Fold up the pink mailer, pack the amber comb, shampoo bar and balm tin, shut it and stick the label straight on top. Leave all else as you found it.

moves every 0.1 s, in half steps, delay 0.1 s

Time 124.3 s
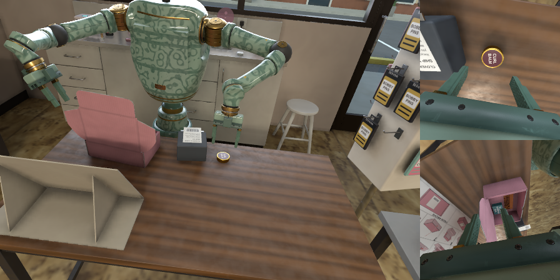C535 R371624465547587487523502597040e337585543 L526657463496597476598500483082e577578523

R511484471497500489500 L499498501
hold
hold
hold
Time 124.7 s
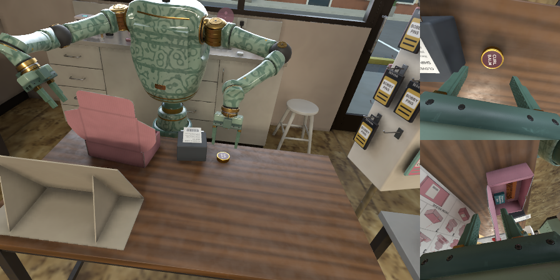C535 R373620457556582487522500598040e345583536 L526659464496597476598500482082e577578523

L503536503
L504568504
L503574503
L501556501
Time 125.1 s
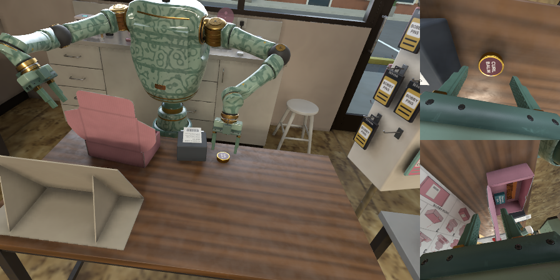C535 R373620457556582487522500598040e345583536 L527668464496597476598500482082e576580522

R499498501 L500536500
L500518500
hold
hold
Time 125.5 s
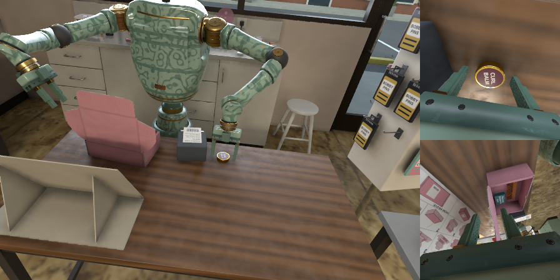C535 R373620457556582487522500598040e345583536 L527674464496597476598500482082e574583519

L500500500500500500468
hold
hold
hold
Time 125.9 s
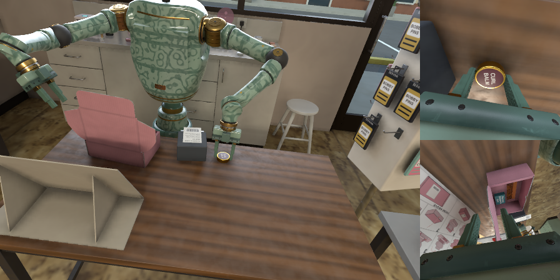C535 R373620457556582487522500598040e345583536 L527675464496597476598500482055e574583519

L500494503
L500474503
L500450503
L501436504
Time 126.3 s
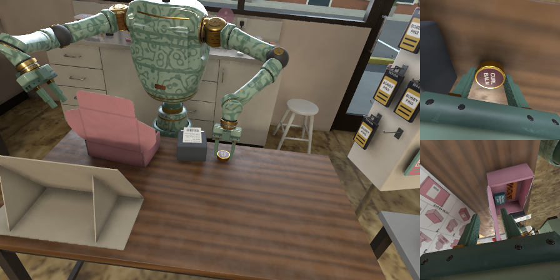C535 R373620457556582487522500598040e345583536 L527671464496597476598500482055e574583520

L501438504
L501462501
L500486500
hold
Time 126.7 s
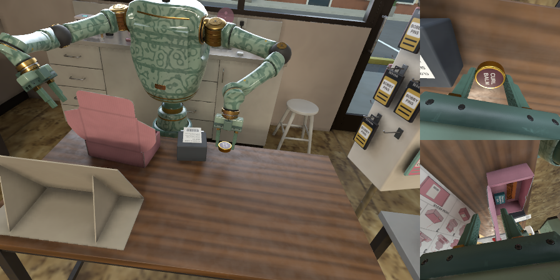C535 R373620457556582487522500598040e345583536 L527661464496597476598500482055e577579523

hold
L477464502
L448434503
L411438502e473490454
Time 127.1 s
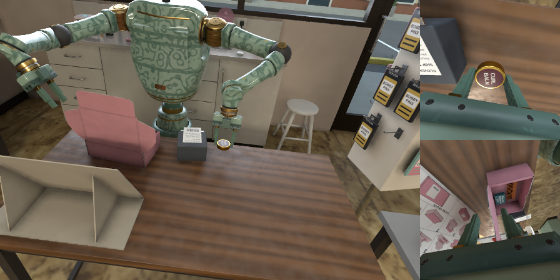C535 R373620457556582487522500598040e345583536 L525659464496597476598500482055e577579523

L384462500500502500500e451498428
L373472497
L370472500501502501500
L370472500
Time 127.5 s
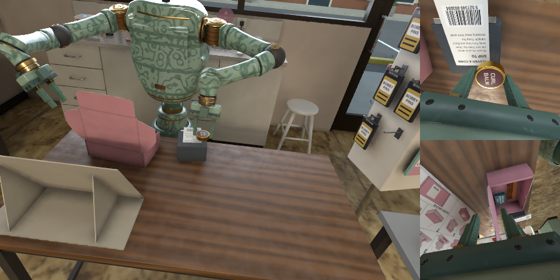C535 R373620457556582487522500598040e345583536 L500649464496597476598499482055e567578510

L370474500500502500500
L370478500
L370484500
L370496500500502503500
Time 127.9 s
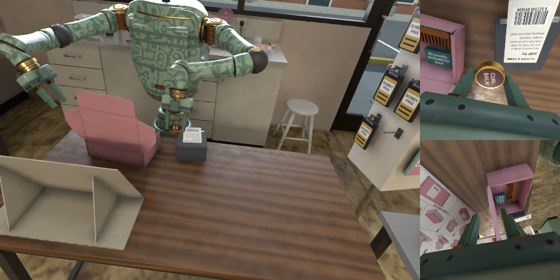C535 R373620457556582487522500598040e345583536 L473644463496597476598499481055e547578494

L370508500
L370516500499502501500
L370518500499502501500
L367518499
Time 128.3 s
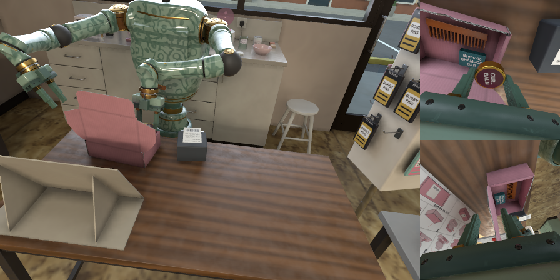C535 R373620457556582487522500598040e345583536 L445646463496597476598499480055e522580485

L368518498500502503500
L368518498499504501500
L378518500
L424512501
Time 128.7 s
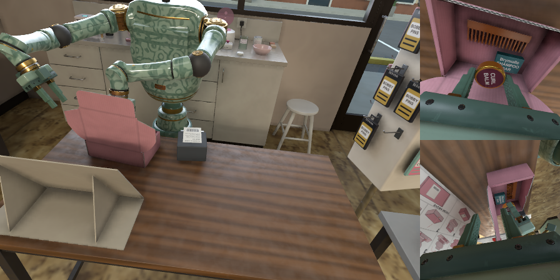C535 R373620457556582487522500598040e345583536 L418650462495597477598499478055e494584486

L472504499
hold
L504498499501500501500
hold
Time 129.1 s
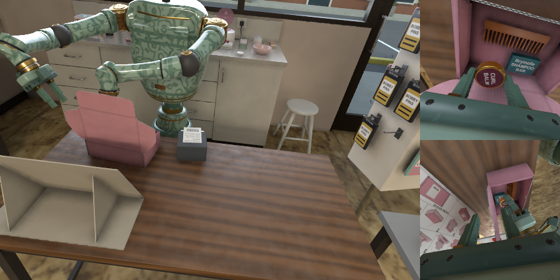C535 R373620457556582487522500598040e345583536 L411651462495597476598500478055e484585489

hold
L500534494
L499568490
L497584489
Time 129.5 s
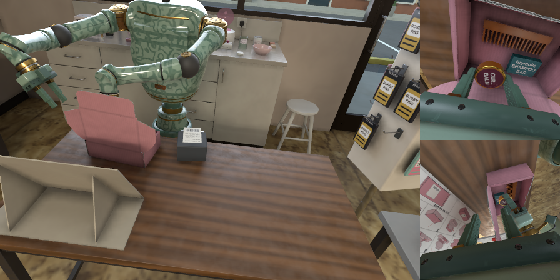C535 R373620457556582487522500598040e345583536 L411655462495597477598500478055e484587490

L499578490
L499566493
L499552496
L500532497
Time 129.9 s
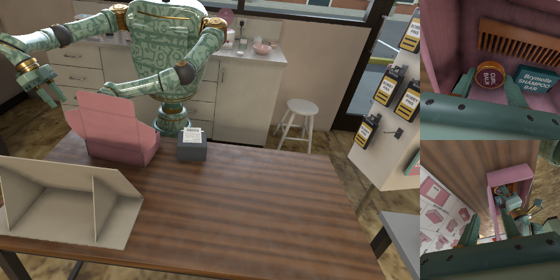C535 R373620457556582487522500598040e345583536 L411669460495597477598500478055e480596494

L500518500500500500510
hold
hold
hold
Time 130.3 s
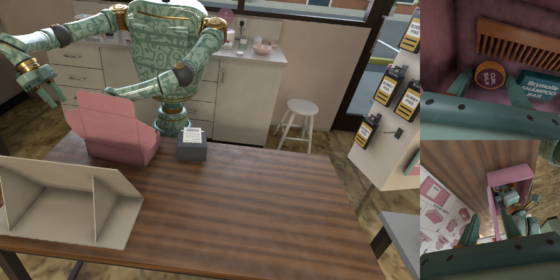C535 R373620457556582487522500598040e345583536 L410674459495597477598500478065e478599496

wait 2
L501476501e506480489
L503450503
L503432506
L502426514
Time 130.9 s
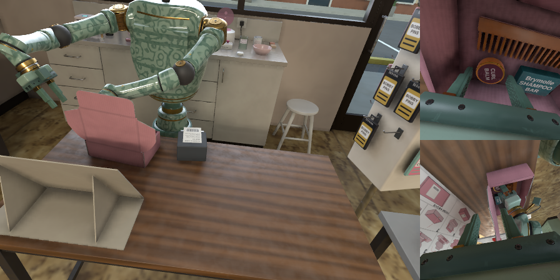C535 R373620457556582487522500598040e345583536 L411669459495597477598500478065e480595493

L504420518
L510422516497502503496
L534436501490516515500
L561448489482532531497
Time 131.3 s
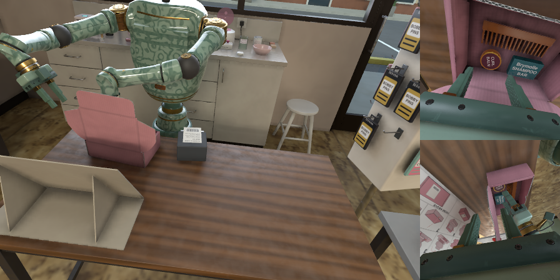C535 R373620457556582487522500598040e345583536 L411653462494597476597501477061e485587489

L575454484476540539500
L578456486475542540496
L575454486475544540500
L575452486476544542497
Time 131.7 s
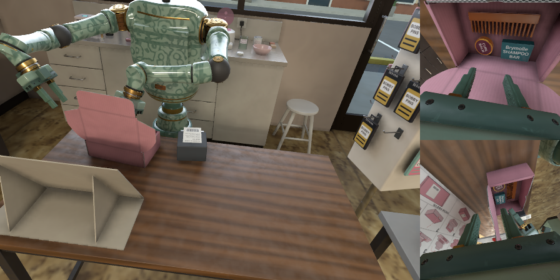C535 R373620457556582487522500598040e345583536 L423644460468589468588516456053e516588486

L577452488476544542500e647502553
L577454491475542540496e630490558
L567458492476536536500
L558464492481530532500
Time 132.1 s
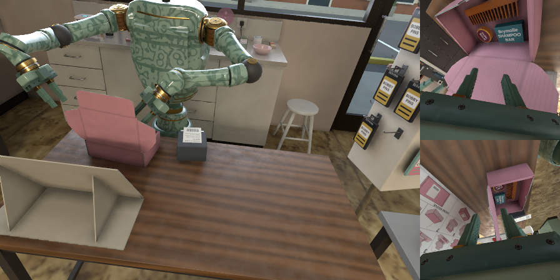C535 R373620457556582487522500598040e345583536 L439635458435570470563528428046e547588496

L553466491484528529497e558500544
L553466491482528528500e545532548
L554464493482530528500e534552548
L550462489481532529496
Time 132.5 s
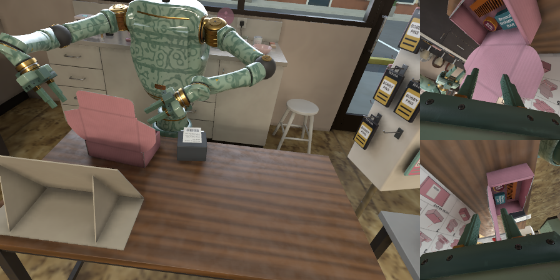C535 R373620457556582487522500598040e345583536 L451628456416549479539529413044e560589505

L528454474476536536500e480568514
L500448456475540540497e432584484
L473450440475542543500e381584453
L458454432475542540500e345560435
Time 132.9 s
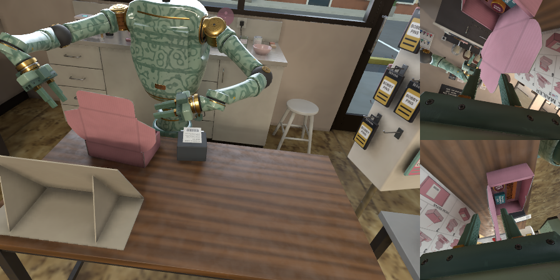C535 R373620457556582487522500597040e345583536 L458618451403523498507519402037e557603508

L457464447481534532500e353524438
L465476467487522521500e387498453
L481486485493510510500
L493494498497504503500
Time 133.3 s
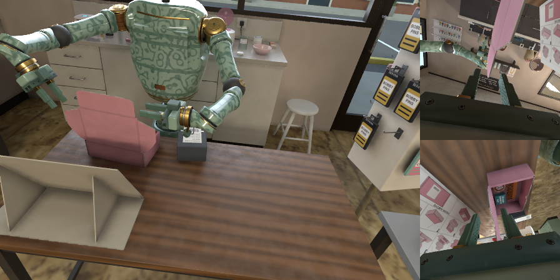C535 R373620457556582487522500598040e345583536 L451610439402501520480504402037e529610497

L499500501
hold
hold
L483498508500500500496
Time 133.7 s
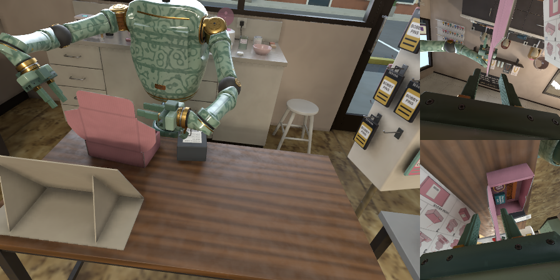C535 R373620457556582487522500598040e345583536 L450610439402500522478503402037e526609496

L466498513499500501494e479518507
L456500514497500500500e469526508
L457498513497500500470e469522508
L474500508e482512504
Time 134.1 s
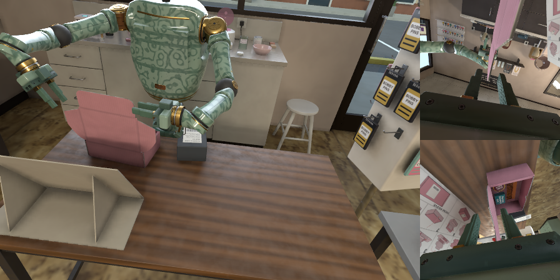C535 R373620457556582487522500598040e345583536 L444610440402500522478502402031e522612496

L490498504
hold
L501498504496500501500
L504500518473500506500e498526516
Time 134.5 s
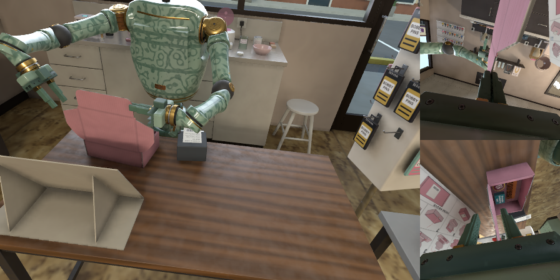C535 R373620457556582487522500598040e345583536 L441610441402500522478501402002e520613497

L508502531447498511500e501542530
L510506537435498515500e505544534
L509508536432500515500
L508512531430500517500
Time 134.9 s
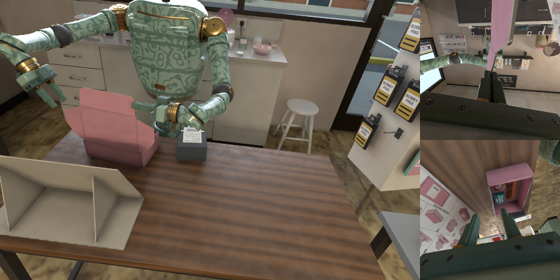C535 R373620457556582487522500598040e345583536 L442610446402500522479471407002e521620502

L506514527430500517500
L505514526430498517500
L505516523429498515500
L504516518429500515500
